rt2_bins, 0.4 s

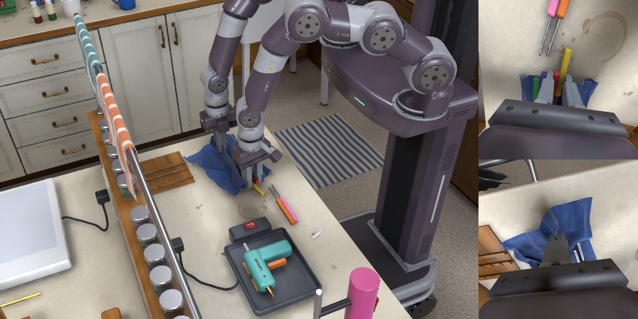R 475 -129 817, 0 4 -100, -100 -2 0, 2. L 447 43 817, 0 1 -100, 98 21 0, 21. Base. Camera 823 1033 1780, -25 -72 -64, -93 36 -4

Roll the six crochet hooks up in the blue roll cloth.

0 128 128 128 128 128 128 255 128 131 129 128 128 128 216 128 128 128
